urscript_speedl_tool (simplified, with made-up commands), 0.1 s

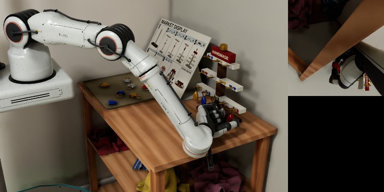R 325 679 1257, 87 -2 50, -48 23 85, 12, tips 25 42 154, 25 88 157, 9 63 91, -15 60 82, -31 59 74. Camera 726, -1 42 91, 100 1 0

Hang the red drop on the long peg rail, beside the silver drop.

speedl(in_tool([0.000, 0.000, 0.000, 0.00, 0.00, 0.00]), a=5)
rq_move(235)
set_thumb([0.000, -0.020, 0.005])
set_index([-0.002, 0.022, 0.007])
set_middle([0.000, 0.000, 0.000])
set_ring([0.000, 0.000, 0.000])
set_little([0.000, 0.000, 0.000])
